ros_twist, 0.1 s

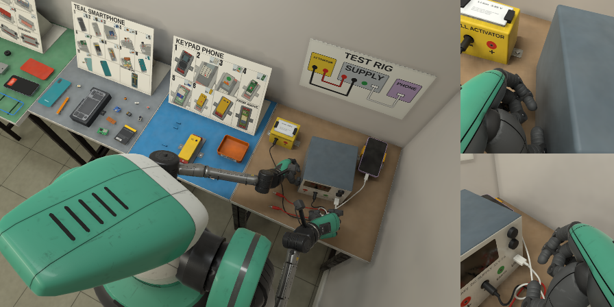R 350 -367 924, 58 13 -81, 40 -90 15, 13, tips 17 27 106, 17 66 108, 7 43 74, -10 41 66, -21 39 59. L 476 -260 851, 14 -71 -69, -91 -37 19, 10, tips 14 -29 106, 18 -66 108, 6 -43 74, -10 -40 66, -21 -39 60. Base. Camera -41 -231 1988, 40 20 -89, 38 -92 -4

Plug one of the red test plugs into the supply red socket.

right_twist: {linear: {x: 0.000, y: 0.000, z: 0.000}, angular: {x: 0.00, y: 0.00, z: 0.00}}
right_gripper: {position: 0.013}
right_thumb: {thumb_x: 0.000, thumb_y: 0.000, thumb_z: 0.000}
right_index: {index_x: 0.000, index_y: 0.000, index_z: 0.000}
right_middle: {middle_x: 0.000, middle_y: 0.000, middle_z: 0.000}
right_ring: {ring_x: 0.000, ring_y: 0.000, ring_z: 0.000}
right_little: {little_x: 0.000, little_y: 0.000, little_z: 0.000}
left_twist: {linear: {x: 0.000, y: 0.000, z: 0.000}, angular: {x: 0.00, y: 0.00, z: 0.00}}
left_gripper: {position: 0.018}
left_thumb: {thumb_x: 0.000, thumb_y: 0.000, thumb_z: 0.000}
left_index: {index_x: 0.000, index_y: 0.000, index_z: 0.000}
left_middle: {middle_x: 0.000, middle_y: 0.000, middle_z: 0.000}
left_ring: {ring_x: 0.000, ring_y: 0.000, ring_z: 0.000}
left_little: {little_x: 0.000, little_y: 0.000, little_z: 0.000}
cmd_vel: {linear: {x: 0.000, y: 0.000}, angular: {z: 0.00}}
